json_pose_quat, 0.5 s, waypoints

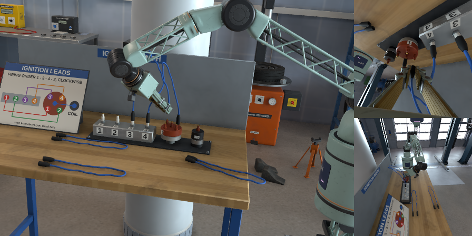R 861 -7 165, -46 -59 -66, 80 -60 -1, 16. Base. Camera 604 1558 692, 12 -93 -34, -99 -15 7
{"arm": {"position": [0.861, -0.007, 0.165], "rotation": [0.181, 0.816, 0.406, -0.369], "gripper": 0.016}, "base": [0.000, 0.000, 0.000]}

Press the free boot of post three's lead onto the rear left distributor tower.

{"arm": {"position": [0.863, -0.008, 0.140], "rotation": [0.183, 0.813, 0.405, -0.375], "gripper": 0.000}}
